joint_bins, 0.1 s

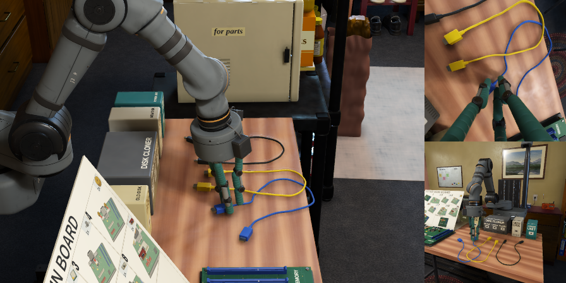R joints 30 -34 22 118 -5 36 63, 556 -42 872, 15 5 -99, 94 31 16, 21. Torso joints 690. Camera 543 -1189 1727, -2 85 -52, 100 1 -2

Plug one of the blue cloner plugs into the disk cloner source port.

127 128 122 131 125 132 132 1 128
